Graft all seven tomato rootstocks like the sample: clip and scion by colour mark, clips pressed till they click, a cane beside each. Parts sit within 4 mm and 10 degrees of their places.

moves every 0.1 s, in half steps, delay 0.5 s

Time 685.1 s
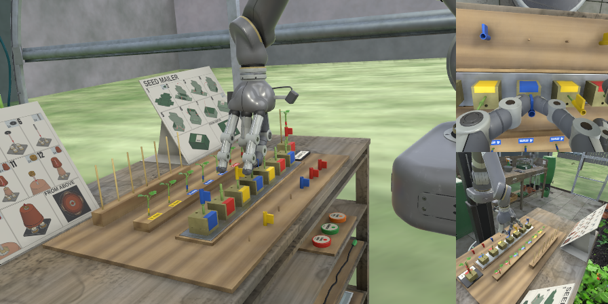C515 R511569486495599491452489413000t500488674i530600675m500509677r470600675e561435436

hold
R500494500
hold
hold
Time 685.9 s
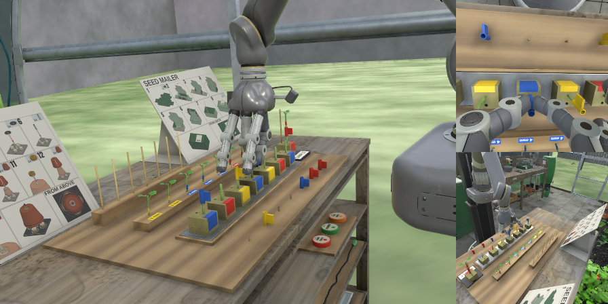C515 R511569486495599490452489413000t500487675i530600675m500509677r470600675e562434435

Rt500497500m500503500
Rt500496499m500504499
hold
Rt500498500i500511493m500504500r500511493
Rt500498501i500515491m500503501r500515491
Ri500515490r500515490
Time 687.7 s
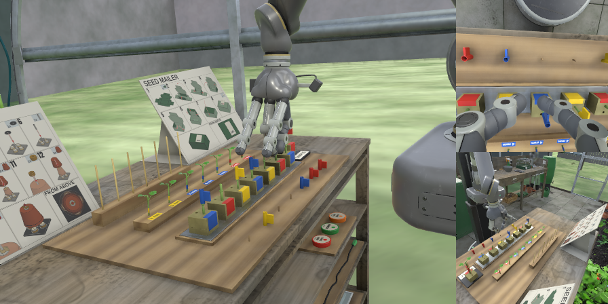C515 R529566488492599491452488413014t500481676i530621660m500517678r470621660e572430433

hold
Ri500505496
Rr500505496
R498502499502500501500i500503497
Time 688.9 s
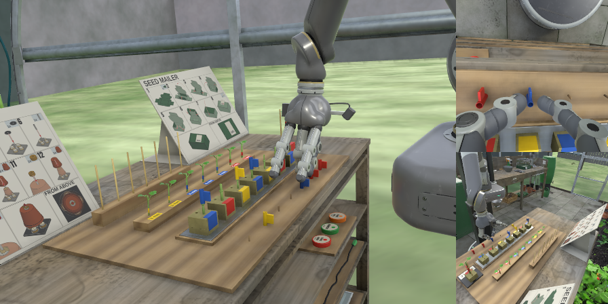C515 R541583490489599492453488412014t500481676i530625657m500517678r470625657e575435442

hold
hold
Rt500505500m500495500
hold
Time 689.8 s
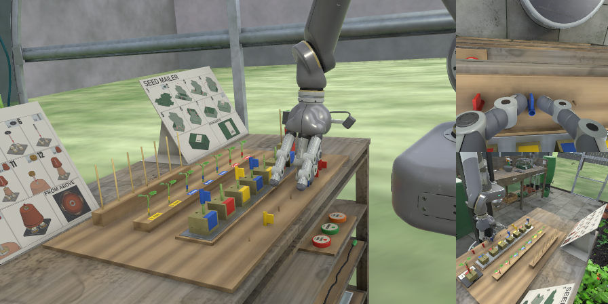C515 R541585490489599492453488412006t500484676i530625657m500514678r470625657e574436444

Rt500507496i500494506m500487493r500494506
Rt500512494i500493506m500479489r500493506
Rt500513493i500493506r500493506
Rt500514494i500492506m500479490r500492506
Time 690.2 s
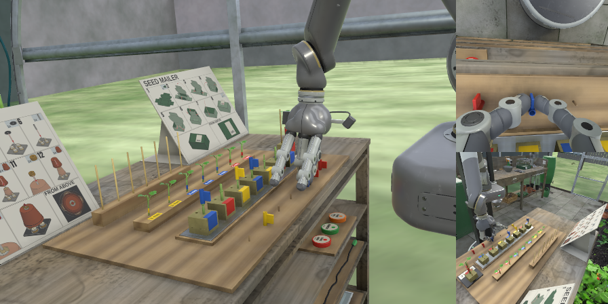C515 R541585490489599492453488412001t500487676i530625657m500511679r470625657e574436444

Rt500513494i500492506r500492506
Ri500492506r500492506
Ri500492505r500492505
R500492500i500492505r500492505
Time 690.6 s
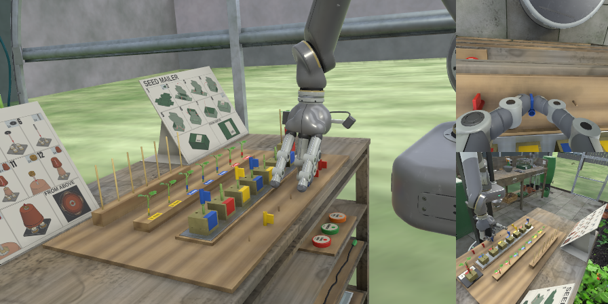C515 R541585490489599492453488412000t500488675i530619662m500509678r470619662e574436444

R500480500
R499466516i500494503r500494504
R496454546e496496492
R492450574499500497500i500495502r500497502e489506505
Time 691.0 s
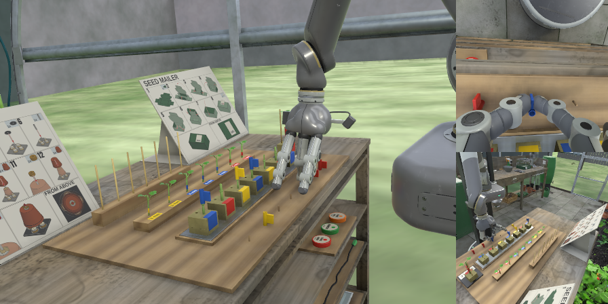C515 R541585490489599492453488412000t500488675i530609669m500509678r470609669e574436444

R489454589498500496500i500495502r500500499
R490458594496500495500i500495502
R491460597i500496502r500500499
R489464596498500496500r500496502
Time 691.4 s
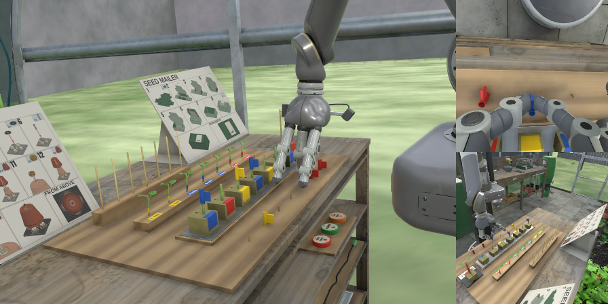C515 R541578495489599492453488412000t500488675i530601673m500509678r470602674e574434442

R492468593r500494503
R491480578499502497500
R494498553
R497506527
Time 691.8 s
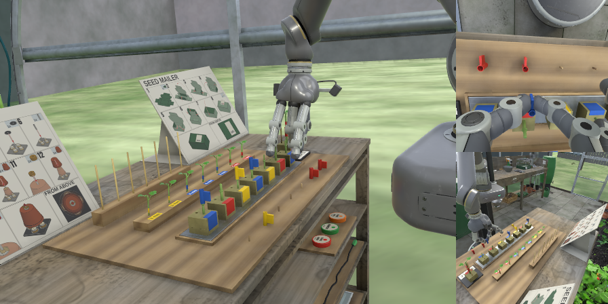C515 R539568515492599490453487413000t500488675i530596676m500509678r470601673e572440449

R499504509
hold
hold
R498502499
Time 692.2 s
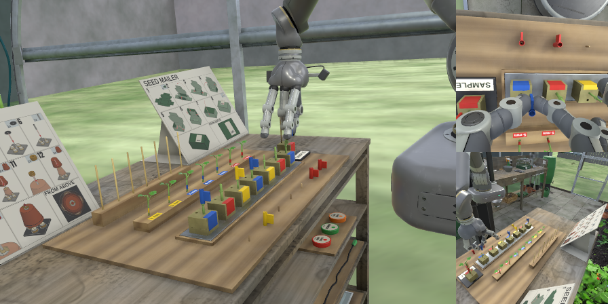C515 R537564533494599488452487413000t500488675i530595676m500509678r470596676e570448458

R500504500
R500504500
R500506500
R500508500
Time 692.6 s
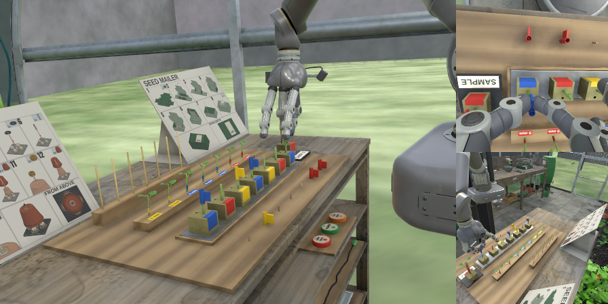C515 R537564533494599489452487413000t500488675i530595676m500509678r470596676e570449459

R500508500
hold
hold
hold
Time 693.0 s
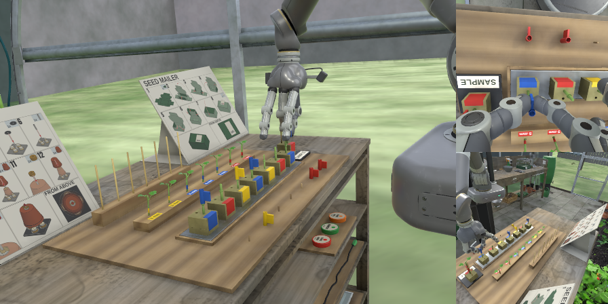C515 R537565533494599489452487413000t500488675i530595676m500509678r470596676e570450459

R500508500
R500516500
R500518500
R500516500
R500514500
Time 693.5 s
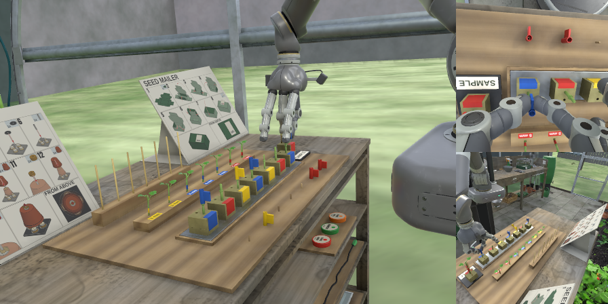C515 R537566533494599489452487413000t500488675i530595676m500509678r470596676e570450459

R498516499
hold
hold
R498502499
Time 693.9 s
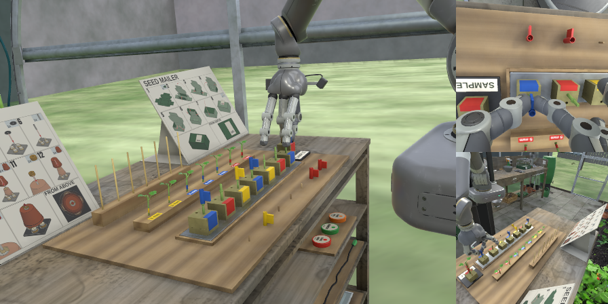C515 R537569533494599489452487413000t500488675i530595676m500509678r470596676e569451460

R498492499
R500492500
hold
hold
Rt500507497m500489495
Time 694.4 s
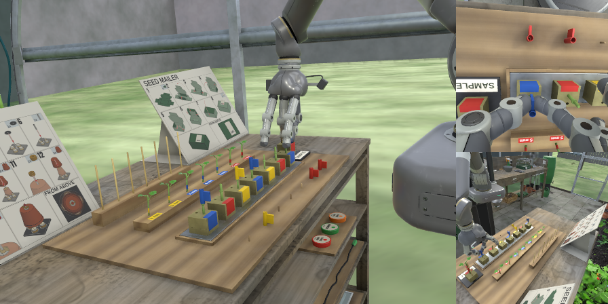C515 R537569533494599489452488413000t500488675i530595676m500509677r470596676e570451460

Rt500501500m500499500
Rt500499500m500501500
Rt500497500m500503500
Rt500496499m500503499
Rt500494499i500509496m500506499r500508496
Rt500496500i500517491m500505500r500517491
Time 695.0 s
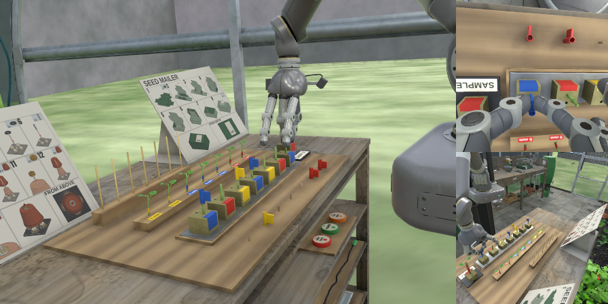C515 R537569533494599489452487413000t500487675i530595676m500510678r470596676e570451460

Ri500517490r500519489
Ri500515490r500515490
Ri500514490r500510492
R500490500i500511491r500509492
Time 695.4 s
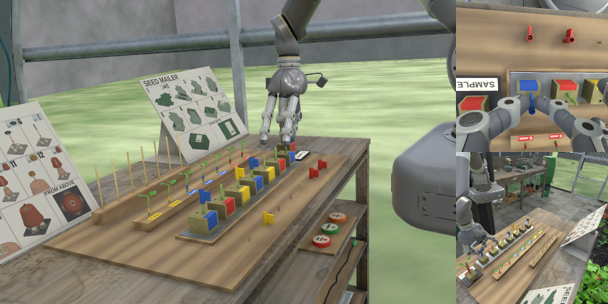C515 R537568533494599489452488413007t500483675i530596676m500514678r470597676e570451460

R500472500i500507494r500507494
R513472492i500504496
R539494478502500501500r500503498
R559518469502500504500
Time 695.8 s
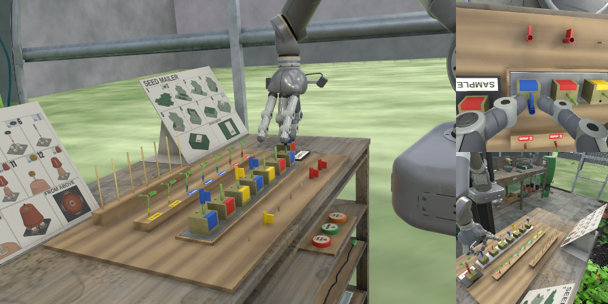C515 R537568533494599489452487413013t500481675i530617664m500517678r470617664e570451460

R565534466502500504500
R563540467502500504500
R556542470e521490494
R544536477501500503500
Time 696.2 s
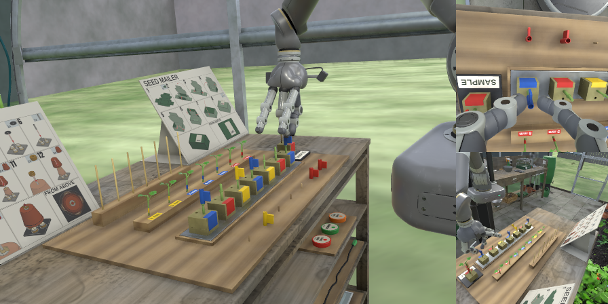C515 R541565531493599490452488413013t500481675i530624657m500517678r470624657e572447457

R528530487
R514520493
hold
hold
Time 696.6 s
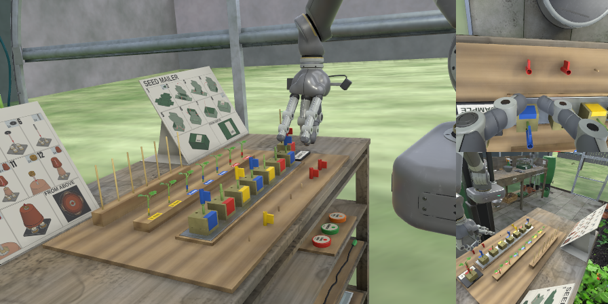C515 R553572525491599492452488413013t500481675i530624657m500517678r470625657e579443454

R500500500
hold
R500508500
R498520499502500501500
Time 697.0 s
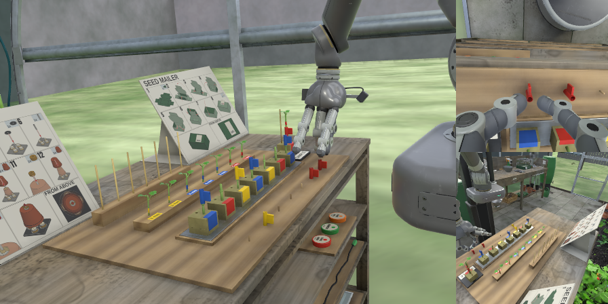C515 R558577522490599492453488413013t500481675i530624657m500517678r470625657e581443455

R498528499
R500528500
R500522500
R500516500
R500508500
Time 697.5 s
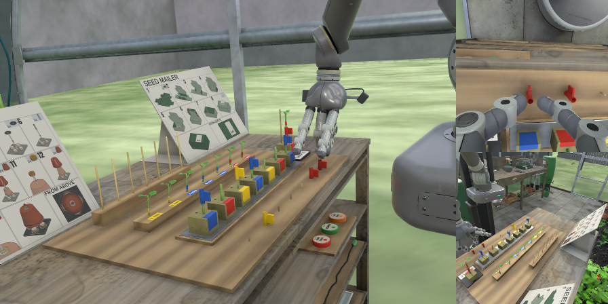C515 R558579522490599492453488413013t500481675i530624657m500517678r470625657e581444456

hold
hold
Rt500503500m500496500
Rt500504500m500495500
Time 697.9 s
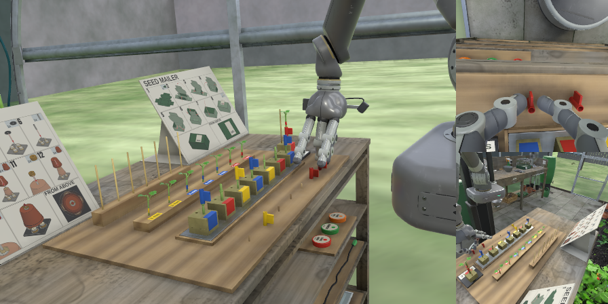C515 R558584522489599492453488413013t500481675i530624657m500517678r470625657e581446459

Rm500495500
Rt500504500m500495500
Rt500504500m500495500
Rt500504501m500495500
Rt500501499m500496498
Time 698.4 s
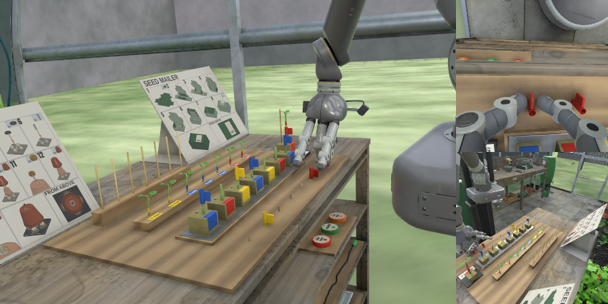C515 R558585522489599492453488413009t500483675i530624657m500515678r470625657e581447459

Rt500506497i500497503m500488494r500497502
Rt500511494i500494505m500481490r500493506
Rt500513494i500493506m500480490r500493506
Rt500513494i500492506m500480490r500492506
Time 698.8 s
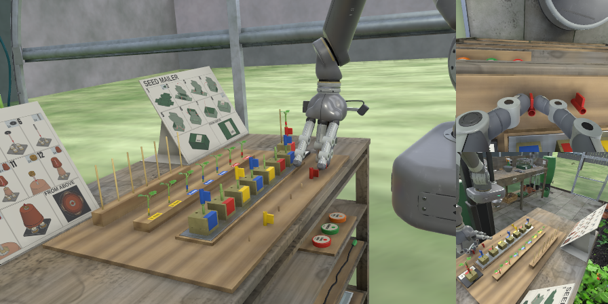C515 R558585522489599492453488413002t500486676i530624657m500511679r470625657e581447459

Ri500492506r500492506
Ri500492506r500492506
Ri500492505r500492505
R501498498i500492505r500492505
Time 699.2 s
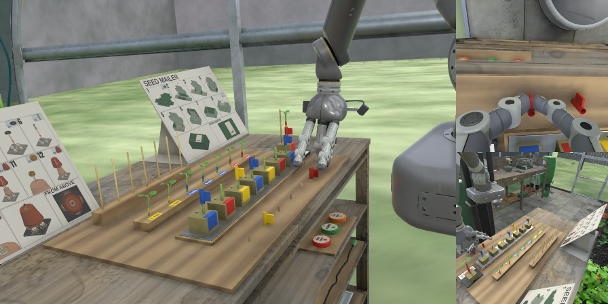C515 R558585522489599492453488413000t500487675i530621660m500509677r470620661e581447459

R501488498i500492505r500493504
R496472499i500492505r500492504
R472454496501500498500i500492504
R446444491499500497500i500493504r500494503
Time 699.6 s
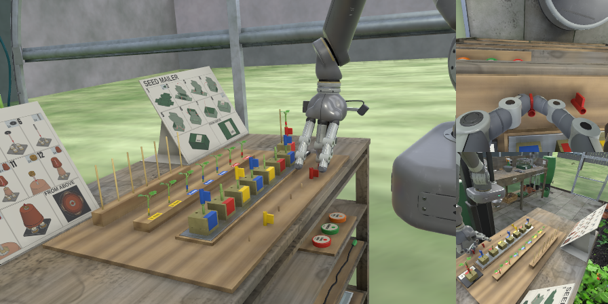C515 R558585522489599492453488413000t500487675i530612667m500509677r470611668e581447459

R424440488496500495500i500494502r500494502
R415444487496500495500
R414450489496500495500
R420458488
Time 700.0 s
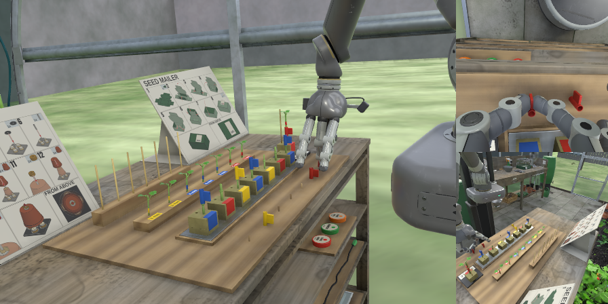C515 R556579522490599493453489413000t500487675i530601674m500509677r470600674e580444456

R439478491497500498500
R461498494
R482506498
R496502499
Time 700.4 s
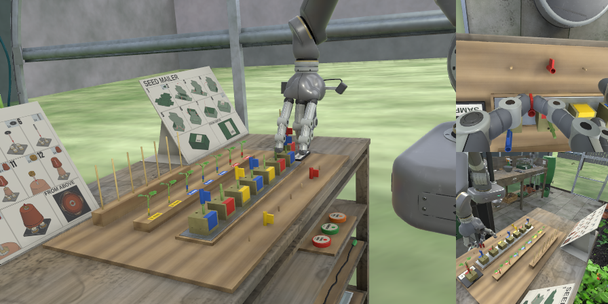C515 R538567519493599491452488413000t500487675i530594676m500509677r470594676e572441450

hold
hold
R500502500502502501500
R498504499
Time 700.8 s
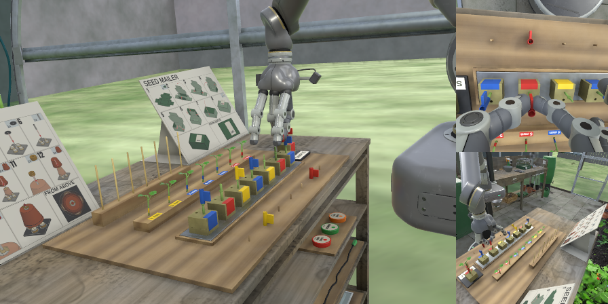C515 R529564517494599489452488413000t500487675i530594676m500509677r470594676e567442450

R499504497500502500500
R501506498
R500508500
R500508500
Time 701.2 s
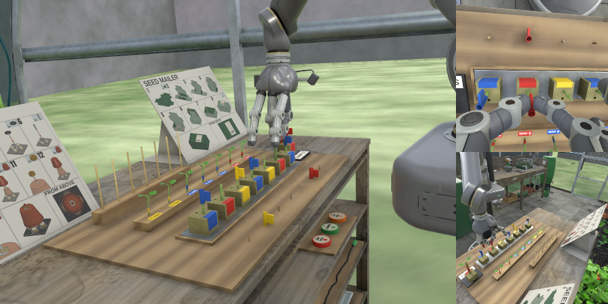C515 R529564518494599490452488413000t500487675i530594676m500509677r470594676e568442450

hold
hold
R500500500
hold
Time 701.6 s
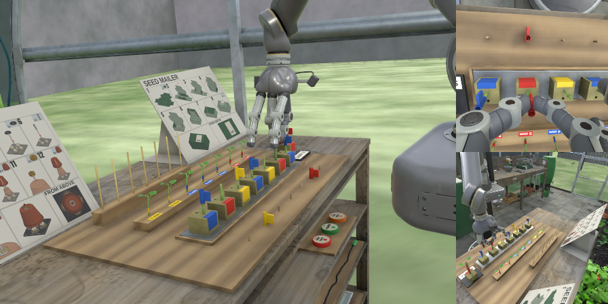C515 R529565517494599490451488414000t500487675i530594676m500509677r470594676e567442450

R500502500
R500508500
R500514500
R500516500
R500516500
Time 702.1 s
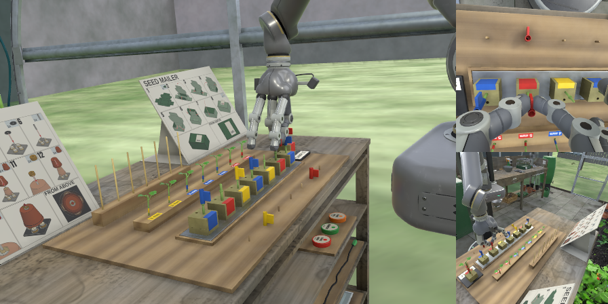C515 R528566517494599490451488414000t500487675i530594676m500509677r470594676e567442450

R500514500
R500514500
R500514500
hold
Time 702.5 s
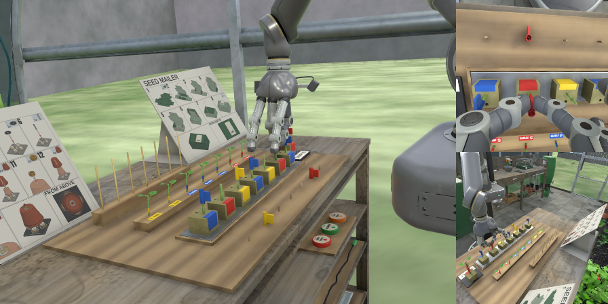C515 R528569517494599490451488414000t500487675i530594676m500509677r470594676e567443451

hold
R498502499
R498492499
hold
R500494500
hold
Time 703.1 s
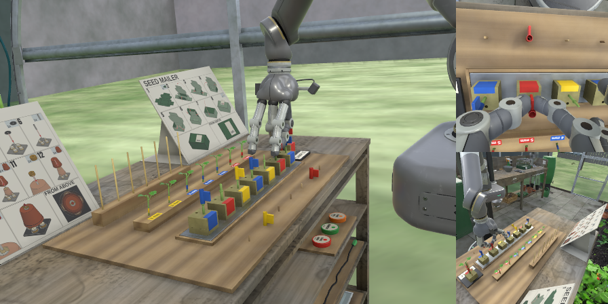C515 R529570517493599490451488414000t500488674i530594676m500509677r470594676e567444452

hold
Rt500509496m500485493
Rt500503499m500495498
Rt500499500m500501500
Rt500498500m500502500
Rt500497499m500503499
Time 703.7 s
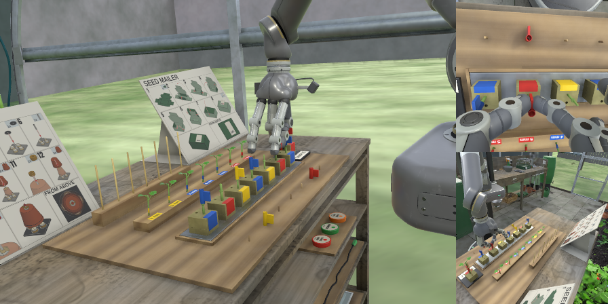C515 R528569517494599490451488414000t500487675i530594676m500509678r470594676e567443451

Rt500496499m500503499
Rt500496500i500504498m500505500r500504498
Rt500498501i500513494r500513494
Rt500498501i500520489r500520489
Rm500502500r500517490
R501498498i500515490r500514490
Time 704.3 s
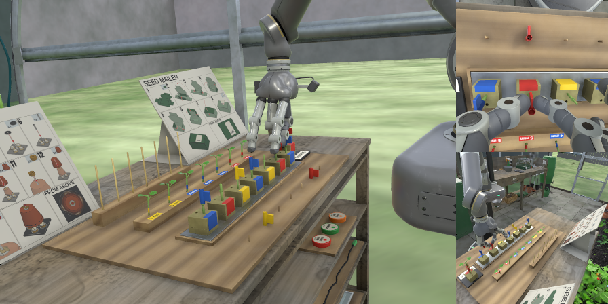C515 R528568517494599490451488414005t500484675i530594676m500512677r470594676e567443451

R501482498i500511492r500511492
R504468498i500508493r500508494
R526480486502500501500i500504496r500506495e510480478
R551506474502498501500i500504496
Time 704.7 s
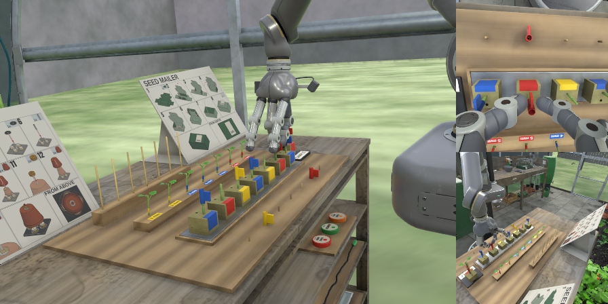C515 R529568517494599490451488414012t500481675i530609668m500516678r470609668e567443451

R561526469502498504500i500503497
R564538468502498504500
R559542469501498503500i500503497
R549540473501498503500i500503497
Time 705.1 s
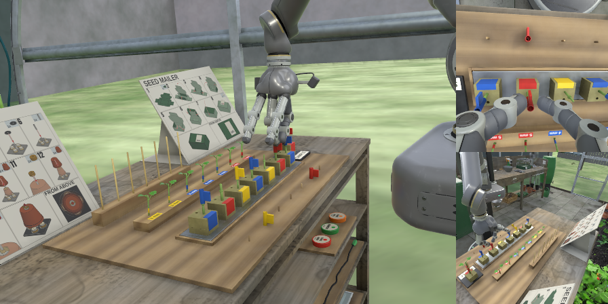C515 R529564517493599490451488414013t500481675i530621660m500517678r470622659e569440448

R537534481i500503497
R521524490i500503497
R508514496i500503497
hold
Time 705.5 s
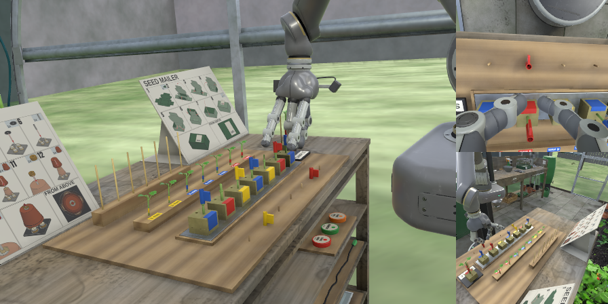C515 R543571510491599492452488413013t500481675i530619662m500517678r470624657e575437446

hold
hold
R500512500502500501500
R500526500503502502500
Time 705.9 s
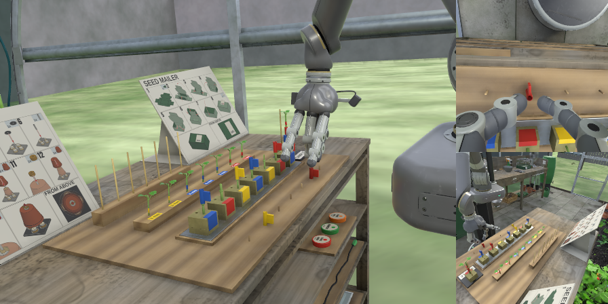C515 R550577506490599492453488412013t500481675i530617664m500517678r470624657e577437447

R501530498i500506495
R501526498
R500520500
R500512500i500505496
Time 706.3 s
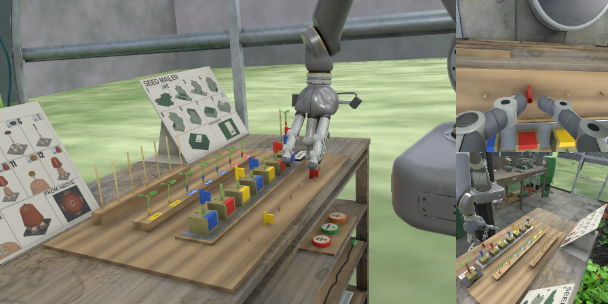C515 R549578506490599492453489412013t500481675i530616665m500517678r470624657e577438447

Ri500505496
R500500500i500505496
Ri500504496
hold
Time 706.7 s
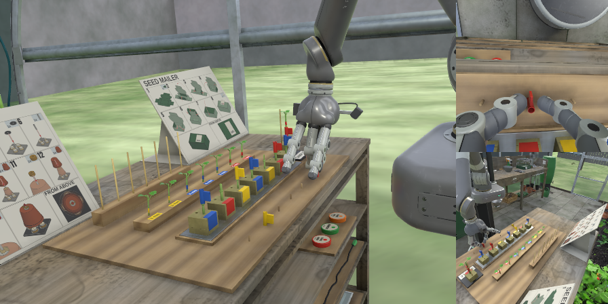C515 R550584506489599493452489413013t500481675i530618663m500517678r470624657e577440450

Rt500503500m500497500
Rt500504500m500496500
hold
Rt500504500m500496500
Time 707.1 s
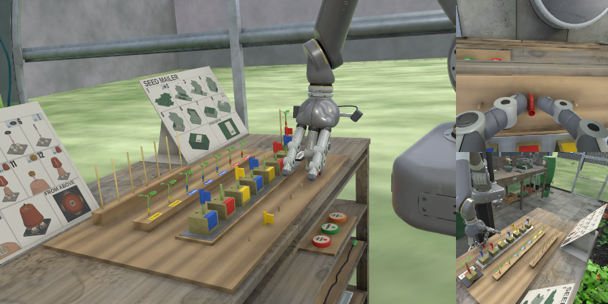C515 R549585506489599493452489413013t500481675i530622659m500517678r470624657e577440451

Rt500504500m500496500
Rm500496500
Rt500504500m500496500
Rt500502499i500503497m500496498r500499501
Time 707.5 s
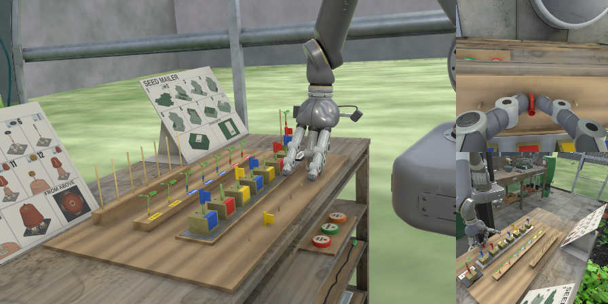C515 R550585506489599493452489413006t500484675i530621661m500514678r470624657e577440451

Rt500507496i500500499m500488494r500495504
Rt500512494i500497503m500480490r500493506
Rt500513494i500494505r500492506
Ri500494504m500481491r500492506
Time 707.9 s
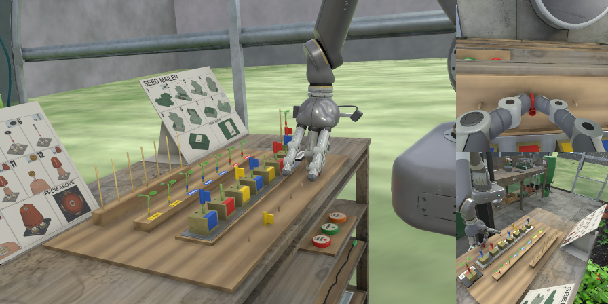C515 R550585506489599493452489413001t500487676i530621661m500511678r470624657e577440451

Ri500493505r500492506
Rr500492505
R500498500i500493504r500492505
R500486500r500492505
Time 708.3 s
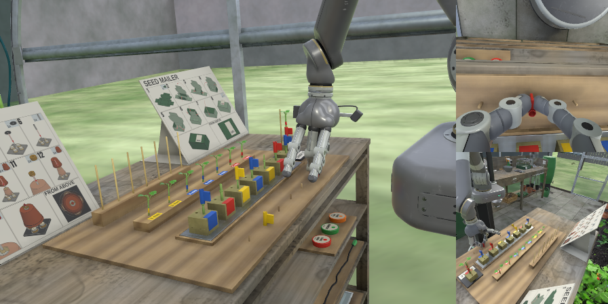C515 R550585506489599493452489413000t500488675i530615665m500510677r470617663e577440451

R498472496i500495503r500492505
R482456481i500494503r500492504
R460444462498500499500r500491504
R443446445
